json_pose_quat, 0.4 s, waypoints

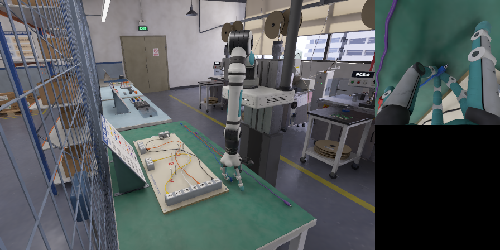R 354 281 816, 0 0 -100, 92 -39 0, 9, tips 0 -12 145, 103 -33 137, 7 10 145, -7 10 145, -107 -35 134. Base. Camera 883 987 1443, -36 -86 -36, -92 40 -4
{"arm": {"position": [0.354, 0.281, 0.816], "rotation": [0.001, -0.833, -0.553, 0.000], "gripper": 0.009, "thumb": [0.000, -0.012, 0.145], "index": [0.103, -0.033, 0.137], "middle": [0.007, 0.010, 0.145], "ring": [-0.007, 0.010, 0.145], "little": [-0.107, -0.035, 0.134]}, "base": [0.000, 0.000, 0.000]}

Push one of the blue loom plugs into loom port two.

{"arm": {"position": [0.354, 0.281, 0.852], "gripper": 0.000, "thumb": [0.000, 0.004, 0.135], "index": [0.101, -0.032, 0.139], "middle": [-0.001, -0.003, 0.136], "ring": [0.001, -0.002, 0.137], "little": [-0.099, -0.032, 0.140]}}
